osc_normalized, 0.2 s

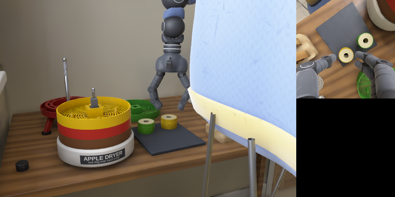R 667 -119 97, -9 8 -99, 66 75 0, 55, tips 0 -40 177, 15 38 178, -15 38 178. Base. Camera -141 389 400, 85 -44 -28, -46 -89 0

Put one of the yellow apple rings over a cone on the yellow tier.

[0.002, -0.005, -0.061, 0.000, 0.000, 0.000, 0.18, 0.000, -0.022, 0.000, 0.000, 0.024, 0.000, 0.000, 0.024, 0.000, 0.000, 0.000, 0.000]
